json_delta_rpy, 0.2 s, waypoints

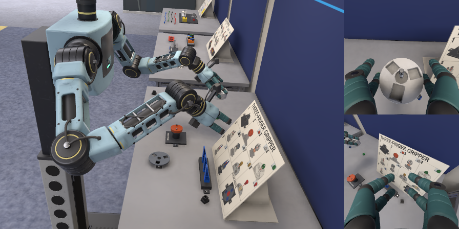R 511 -236 339, 61 47 -64, 61 -79 0, 27, tips 19 -22 131, 19 22 131, -19 21 131, -19 -22 131. L 583 235 246, 74 3 -67, 3 -100 0, 110, tips 19 63 131, 19 -63 131, -19 -52 134, -19 51 134. Base. Camera 341 -1059 837, 2 87 -50, 100 1 6

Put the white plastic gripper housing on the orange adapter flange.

{"right": {"position": {"x": 0.0, "y": -0.1, "z": 0.1}, "rotation": {"roll": 0.0, "pitch": 0.0, "yaw": -0.1}, "grip": 0.25, "thumb": {"thumb_x": 0.0, "thumb_y": -0.3, "thumb_z": -0.3}, "index": {"index_x": 0.0, "index_y": 0.3, "index_z": 0.1}, "middle": {"middle_x": 0.0, "middle_y": -0.1, "middle_z": 0.1}, "ring": {"ring_x": 0.0, "ring_y": 0.1, "ring_z": 0.1}}, "left": {"position": {"x": -59.1, "y": -28.0, "z": -36.1}, "rotation": {"roll": -0.3, "pitch": 0.7, "yaw": -15.5}, "index": {"index_x": 0.0, "index_y": 0.1, "index_z": 0.5}, "middle": {"middle_x": 0.0, "middle_y": 15.0, "middle_z": 1.6}, "ring": {"ring_x": 0.0, "ring_y": -14.7, "ring_z": 1.1}}, "base": {"forward": 0.1, "left": -0.1, "turn_left": 0.0}}
